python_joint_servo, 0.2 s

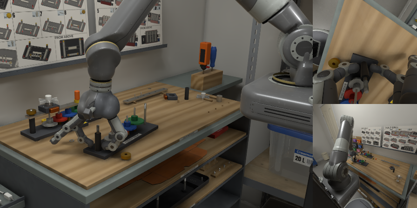R joints -22 44 25 103 -44 43 36, 489 367 917, 7 1 -100, 94 35 7, 26, tips 0 -26 158, 30 120 161, 0 23 160, -30 122 160. Torso joints 835. Base. Camera -183 1071 1375, 53 -79 -32, -82 -57 4
arm.servo_j([-0.384, 0.766, 0.439, 1.798, -0.773, 0.749, 0.624])
arm.gripper.move(0.026)
arm.move_thumb(0.000, -0.026, 0.158)
arm.move_index(0.030, 0.120, 0.161)
arm.move_middle(0.000, 0.023, 0.160)
arm.move_ring(-0.030, 0.122, 0.160)
torso.move(0.835)
base.move(0.000, 0.000, 0.000)

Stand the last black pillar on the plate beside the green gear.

arm.servo_j([-0.381, 0.757, 0.442, 1.803, -0.770, 0.753, 0.619])
arm.move_index(0.030, 0.123, 0.157)
arm.move_ring(-0.030, 0.124, 0.158)
